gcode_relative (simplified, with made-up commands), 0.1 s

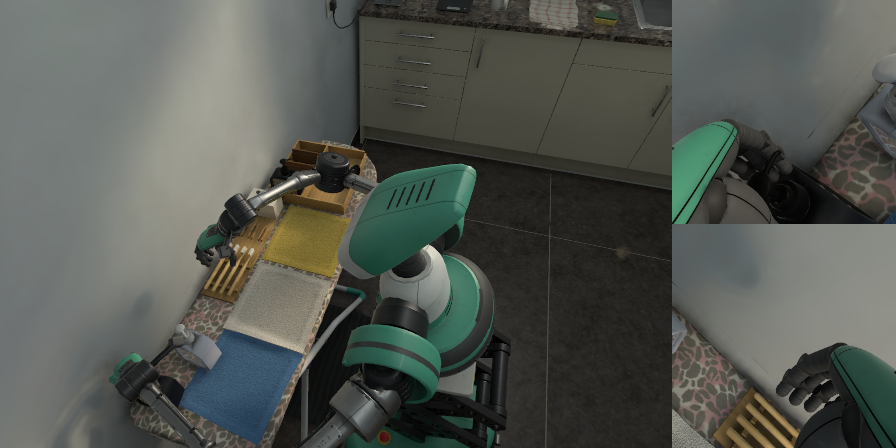R 582 23 978, -3 -1 -100, 98 18 -3, 51, tips 15 14 124, 21 80 125, 4 80 125, -12 80 121, -27 83 109. L 642 332 888, 1 0 -100, -94 34 -1, 48, tips 15 -15 124, 21 -78 125, 4 -79 125, -12 -79 122, -28 -81 109. Base. Camera 48 550 1903, 23 -61 -76, -95 -30 -5

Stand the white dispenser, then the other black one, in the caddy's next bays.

T1 G91 G1 X0.0 Y0.0 Z0.0 A0.0 B0.0 C0.0 S51.4
T2 G91 G1 X-0.1 Y0.0 Z-2.0 A0.0 B0.0 C0.0 S48.2
